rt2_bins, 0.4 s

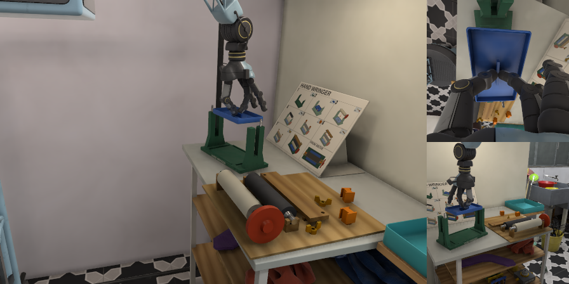R 628 541 198, 7 1 -100, 97 22 7, 0, tips 0 -12 175, 30 100 175, 0 10 177, -30 100 175. Camera 203 -541 471, 28 90 -33, 96 -29 3

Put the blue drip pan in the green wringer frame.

0 125 134 60 128 128 136 255 128 128 128 128 128 128 128 128 128 128 128 128
